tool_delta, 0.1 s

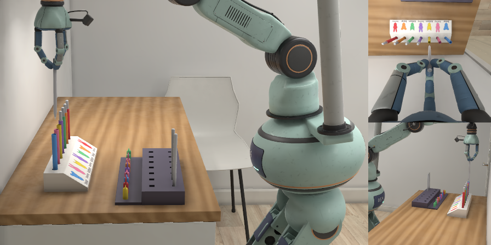R -335 246 1506, -1 100 -1, -43 -1 -90, 3, tips 0 -10 146, 9 5 147, -7 4 146. Base. Camera 558, 0 26 97, 100 -2 0

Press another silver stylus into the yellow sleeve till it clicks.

R500500500500500500497t500511494i487490491m512493492
